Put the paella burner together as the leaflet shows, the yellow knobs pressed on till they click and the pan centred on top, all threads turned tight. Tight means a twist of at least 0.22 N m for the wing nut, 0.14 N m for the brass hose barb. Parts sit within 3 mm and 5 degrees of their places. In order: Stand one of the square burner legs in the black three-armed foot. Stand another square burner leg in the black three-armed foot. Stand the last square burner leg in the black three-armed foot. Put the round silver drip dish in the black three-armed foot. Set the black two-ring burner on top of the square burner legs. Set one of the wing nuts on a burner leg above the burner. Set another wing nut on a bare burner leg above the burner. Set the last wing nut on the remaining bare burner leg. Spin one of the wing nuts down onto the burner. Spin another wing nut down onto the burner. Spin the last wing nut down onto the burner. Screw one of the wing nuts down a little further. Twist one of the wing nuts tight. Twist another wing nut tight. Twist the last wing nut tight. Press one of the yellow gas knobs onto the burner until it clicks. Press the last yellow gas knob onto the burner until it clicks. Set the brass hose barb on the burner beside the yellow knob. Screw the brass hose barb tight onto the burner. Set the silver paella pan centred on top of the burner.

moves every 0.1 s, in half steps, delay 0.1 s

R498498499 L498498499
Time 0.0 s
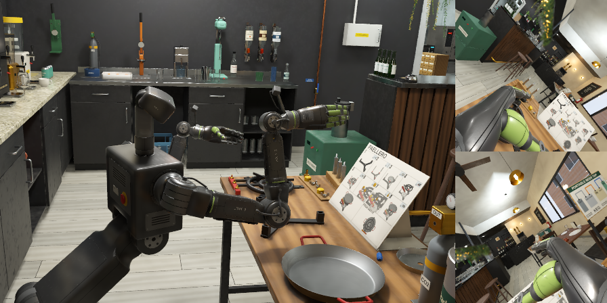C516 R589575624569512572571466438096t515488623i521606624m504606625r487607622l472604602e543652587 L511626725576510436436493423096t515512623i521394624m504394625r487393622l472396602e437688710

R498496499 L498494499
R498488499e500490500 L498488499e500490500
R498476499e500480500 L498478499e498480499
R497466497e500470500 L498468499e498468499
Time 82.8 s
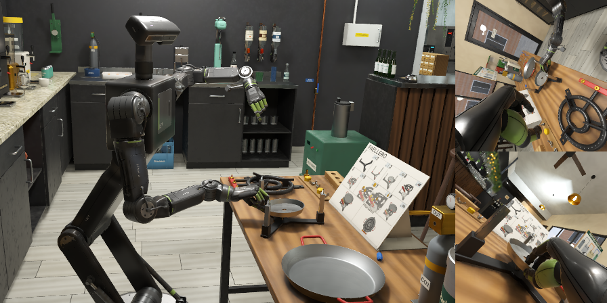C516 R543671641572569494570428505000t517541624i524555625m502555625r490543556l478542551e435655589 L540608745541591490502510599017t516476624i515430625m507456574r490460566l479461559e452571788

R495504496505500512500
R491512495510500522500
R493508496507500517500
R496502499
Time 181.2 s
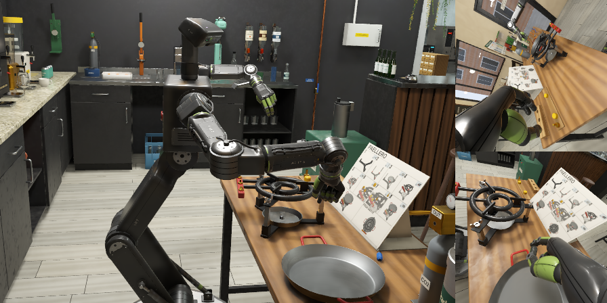C516 R571636566471596501559518579000t533578594i529610621m505540564r490538558l478538554e499593536 L557609777542591499480510597026t516474625i524433625m506433625r490460566l479461560e461568798

B501499443
B501499453
B500499465
B500500477
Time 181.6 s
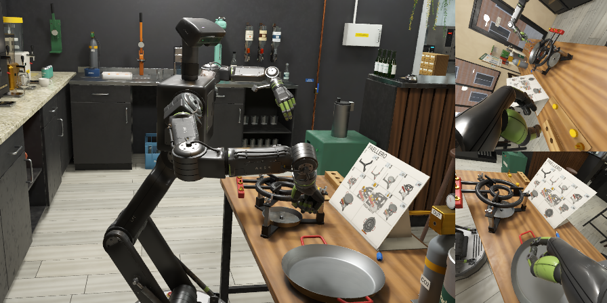C516 R553636548471596506572517568000t533578594i529610621m505540564r490538558l478538554e477593531 L575609758542591492497510599026t516474625i524433625m506433625r490460566l479461560e484568796

B500500490
hold
hold
hold
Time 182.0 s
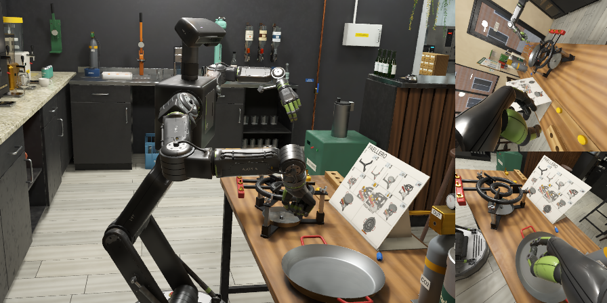C516 R548636545472596507574517565000t533578594i529610621m505540564r490538558l478538554e471593531 L579609754541591490501510599026t516474625i524433625m506433625r490460566l479461560e490568795

hold
R497500521498492493500
R495500549496482483500
R492502580495470472500
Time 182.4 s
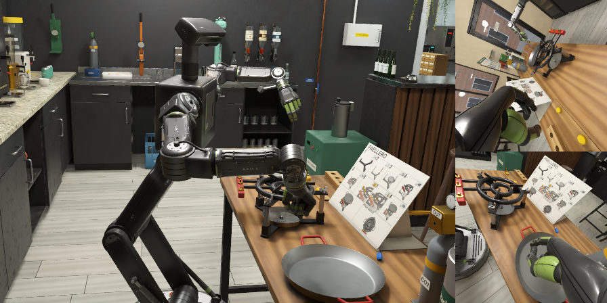C516 R548637546473596506573517566000t533578594i529610621m505540564r490538558l478538554e471593531 L579609754541591490501510599026t516474625i524433625m506433625r490460566l479461560e490568795

R491504603496460465500
R491506614500454463500
R493506618503452466500
R493506615509454474500
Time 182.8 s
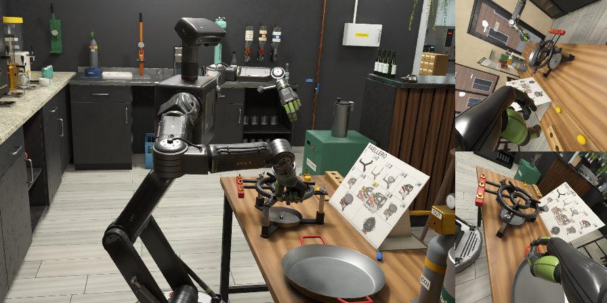C516 R547638566495600498555504583000t533578594i529610621m505540564r490538558l478538554e466592530 L579608754541591490501510599026t516474625i524433625m506433625r490460566l479461560e490568795

R496506605514456483500
R498506582513466490500
R497504556510476495500
R498500527
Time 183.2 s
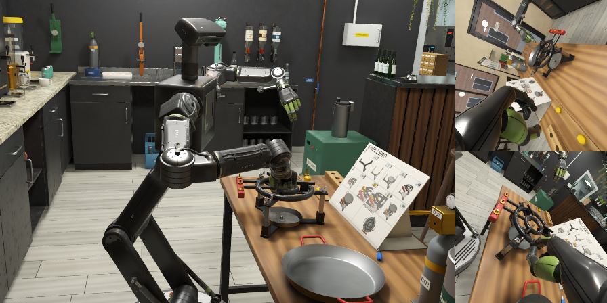C516 R547640588509599506527491596000t533578594i529610621m505540564r490538558l478538554e471600532 L579609754541591490501510599026t516474625i524433625m506433625r490460566l479461560e490568795

R498498509503496500500
hold
hold
hold
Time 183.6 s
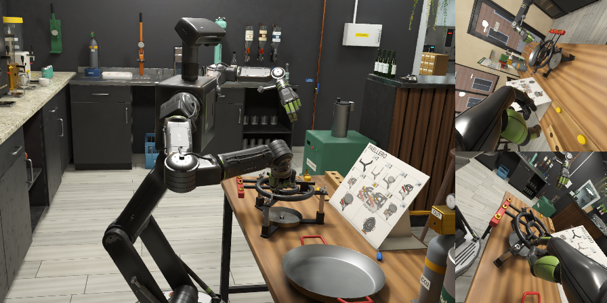C516 R547640592509599509521489597000t533578594i529610621m505540564r490538558l478538554e473602533 L579609754541591490501510599026t516474625i524433625m506433625r490460566l479461560e490568795

hold
hold
R497498497
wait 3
R485508508
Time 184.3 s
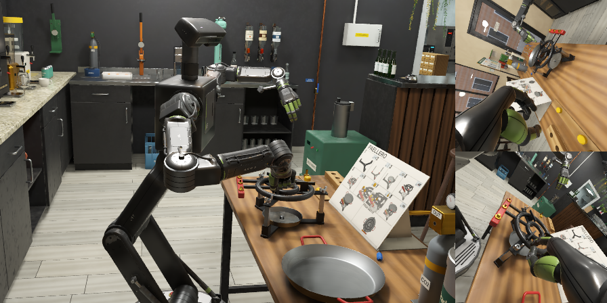C516 R547640592509599509521489597000t533578594i529610621m505540564r490538558l478538554e473602533 L579609754541591490501510599026t516474625i524433625m506433625r490460566l479461560e490568795

R472516518
R462524523
R462528523
R475534513
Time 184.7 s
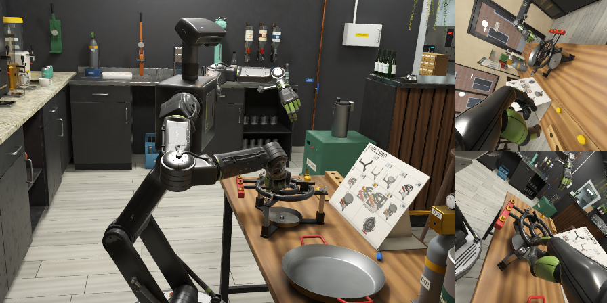C516 R541644596509599509521489597000t533578594i529610621m505540564r490538558l478538554e468601532 L579609754541591490501510599026t516474625i524433625m506433625r490460566l479461560e490568795

R493532502
R509520502e506510502
R519506506e519512506
R524498502
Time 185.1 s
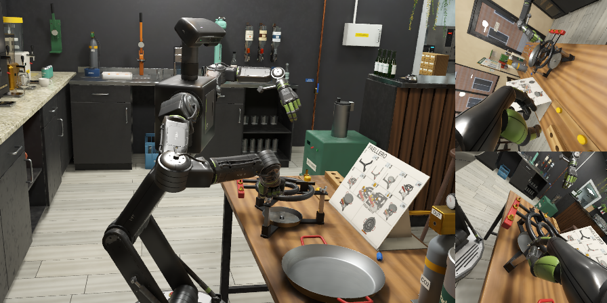C516 R540649597509599509521489597000t533578594i529610621m505540564r490538558l478538554e468602533 L579609754541591490501510599026t516474625i524433625m506433625r490460566l479461560e490568795

R522498496
R519500487
R515498479
R512498474i498499501
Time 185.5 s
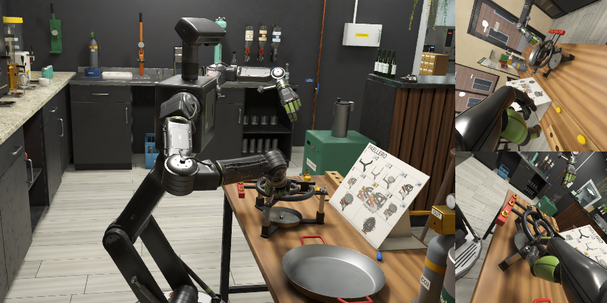C516 R545650597509599510521489597000t533578594i531611621m505540564r490538558l478538554e472605534 L579609754541591490501510599026t516474625i524433625m506433625r490460566l479461560e490568795

R506498471i497498501
R498498469i497496502
R488500471i497495502
R481500476i498494502
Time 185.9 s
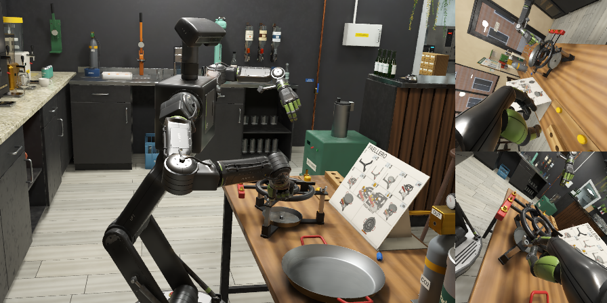C516 R546649592509599510521489597000t533578594i529614620m505540564r490538558l478538554e472604534 L579609754541591490501510599026t516474625i524433625m506433625r490460566l479461560e490568795

R475500483i499494502
R471500491i501495502
R470500501
R472498508
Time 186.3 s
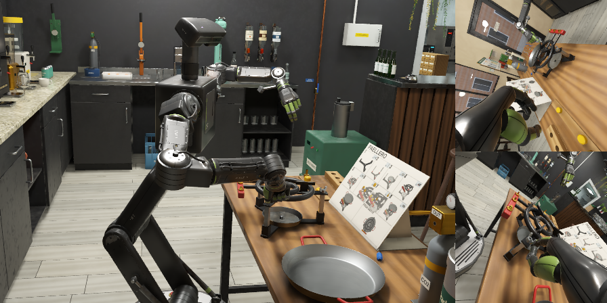C516 R542650588509599509522489597000t533578594i526608622m505540564r490538558l478538554e467599532 L579609754541591490501510599026t516474625i524433625m506433625r490460566l479461560e490568795

R474498515i503500500
R482498521
R488500524i504501499
R496500526i504502499
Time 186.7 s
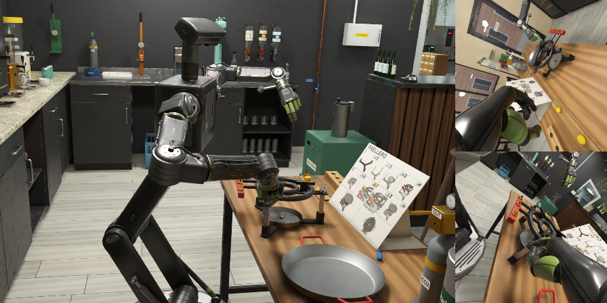C516 R538650591509599509522489597000t533578594i527606623m505540564r490538558l478538554e464597531 L579609754541591490501510599026t516474625i524433625m506433625r490460566l479461560e490568795

R503498527i503504499
R512498523
R517498520
R522498514
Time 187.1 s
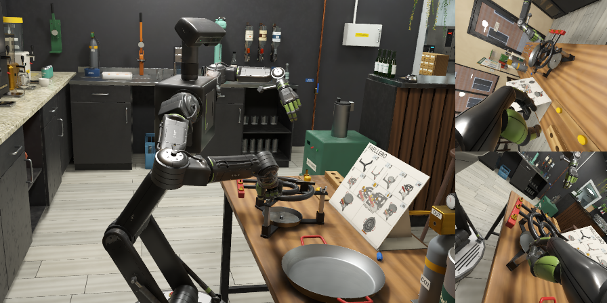C516 R539650596509599509521489597000t533578594i530605623m505540564r490538558l478538554e468602533 L579608754541591490501510599026t516474625i524433625m506433625r490460566l479461560e490568795

R526498507i499505498
R527498497i499505498
R526498488i499506498
R521496481i498506497
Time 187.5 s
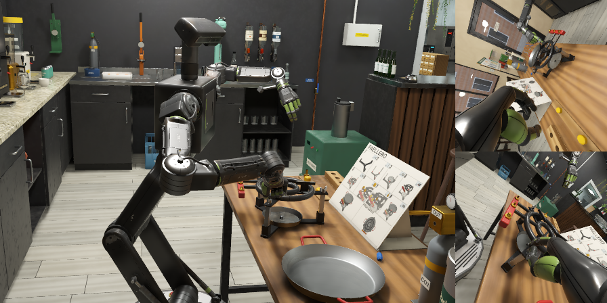C516 R543650597508599509520489597000t533578594i532609622m505540564r490538558l478538554e472605534 L579608754541591490501510599026t516474625i524433625m506433625r490460566l479461560e490568795

R517496477
R510496482
R506496490i496502500
Ri495501500
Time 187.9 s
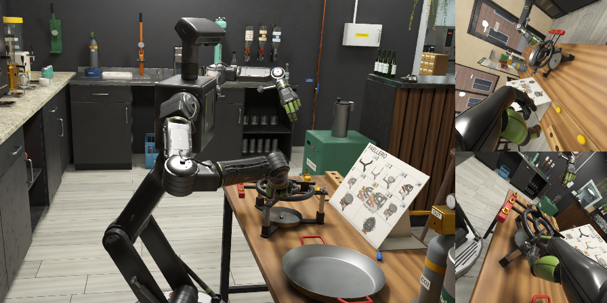C516 R546650595509599509520489597000t533578594i533615618m505540564r490538558l478538554e472605534 L579609754541591490501510599026t516474625i524433625m506433625r490460566l479461560e490568795

R502498494i494499501
R501498493
R500500484i496495502
R500500476i497494503
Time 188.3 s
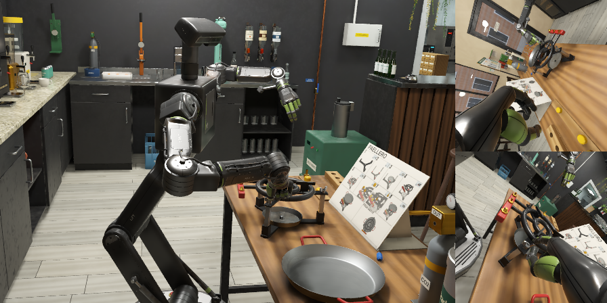C516 R546650594509599510521489597000t533578594i528618618m505540564r490538558l478538554e472605534 L579609754541591490501510599026t516474625i524433625m506433625r490460566l479461560e490568795

R495500472i498493503
R489500472i499492503
R481500476i499491504
R475500483i500491504
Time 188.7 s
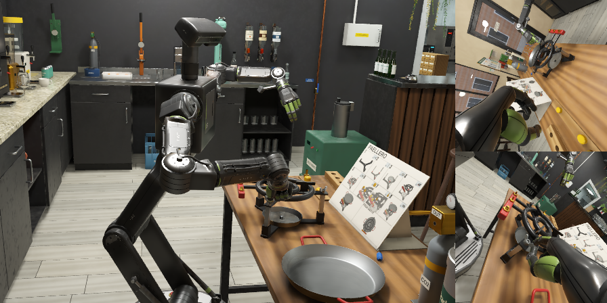C516 R545650590509599510521489597000t533578594i526614619m505540564r490538558l478538554e469602533 L579609754541591490501510599026t516474625i524433625m506433625r490460566l479461560e490568795

R471500494i500491503
R472500502i501493503
R474498512
R477500517i502498501
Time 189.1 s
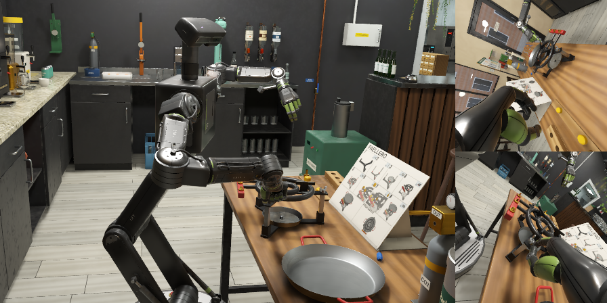C516 R540650588509599509522489597000t533578594i524606623m505540564r490538558l478538554e465598532 L579609754541591490501510599026t516474625i524433625m506433625r490460566l479461560e490568795

R485500521i503500500
R492500525i504502499
R501498527i505505498
R509498526i504506498
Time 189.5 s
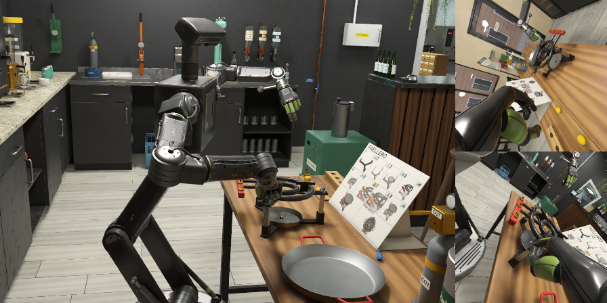C516 R537650593509599509521489597000t533578594i527601624m505540564r490538558l478538554e464598531 L579608754541591490501510599026t516474625i524433625m506433625r490460566l479461560e490568795

R517498523i503507497
R523498517i501508497
R525496508i500508497
R526496501i500506498
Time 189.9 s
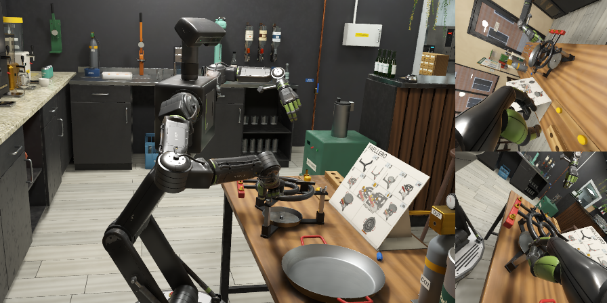C516 R540650597509599509521489597000t533578594i532605622m505540564r490538558l478538554e469604534 L579608754541591490501510599026t516474625i524433625m506433625r490460566l479461560e490568795

R526498494i499506498
R526498485
R521498479i498504499
R515496473i497502500
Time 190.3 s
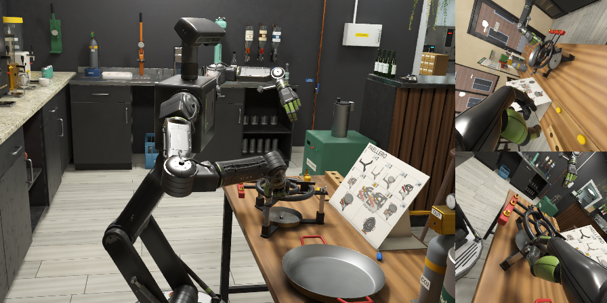C516 R544650596508599509520489597000t533578594i533611620m505540564r490538558l478538554e472606535 L579608754541591490501510599026t516474625i524433625m506433625r490460566l479461560e490568795

R508496470i496500500
R501498469i495499501
R492498469i494496502
R487498473i493494503
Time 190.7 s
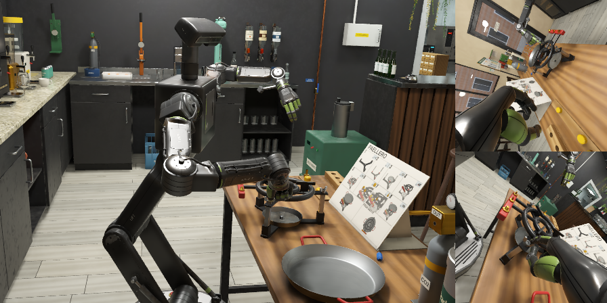C516 R546650592509599509520489597000t533578594i533617618m505540564r490538558l478538554e471605534 L579609754541591490501510599026t516474625i524433625m506433625r490460566l479461560e490568795

R479498479i493493503
R475500486i495491504
R475500492i497489505
R474500499i498488505
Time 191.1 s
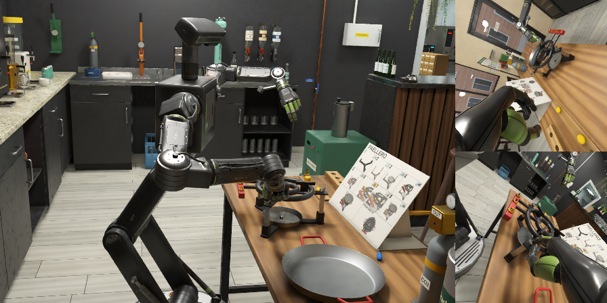C516 R542650589509599510521489597000t533578594i526619617m505540564r490538558l478538554e467601532 L579609754541591490501510599026t516474625i524433625m506433625r490460566l479461560e490568795

R478500510i500492503
R484498518i503500500
R493498523i504502499
R500498521i503503499
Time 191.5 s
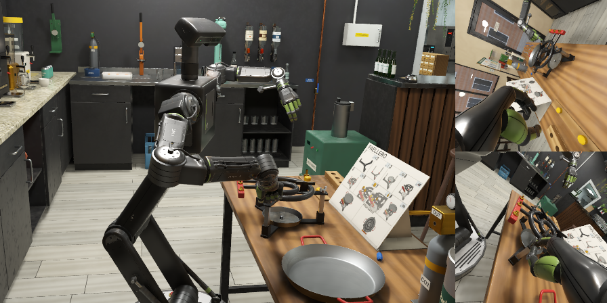C516 R537650591509599509521489597000t533578594i526607622m505540564r490538558l478538554e464598531 L579608754541591490501510599026t516474625i524433625m506433625r490460566l479461560e490568795

R502498513
hold
hold
hold
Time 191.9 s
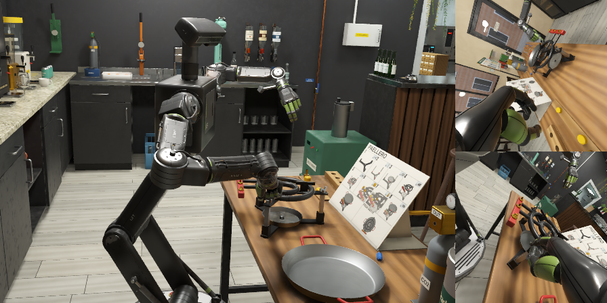C516 R538650594509599509521489597000t533578594i529610621m505540564r490538558l478538554e465600532 L579609754541591490501510599026t516474625i524433625m506433625r490460566l479461560e490568795

R503500508
R508500518
R516498519
R521498513
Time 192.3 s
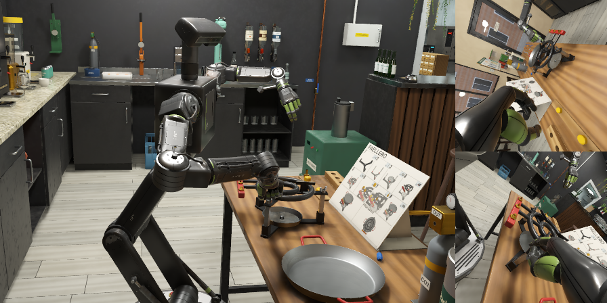C516 R539650597509599509521489597000t533578594i530608622m505540564r490538558l478538554e468603533 L579608754541591490501510599026t516474625i524433625m506433625r490460566l479461560e490568795

R524498505i499502499
R525498498i498503499
R525498490i498504499
R521498481i497503499
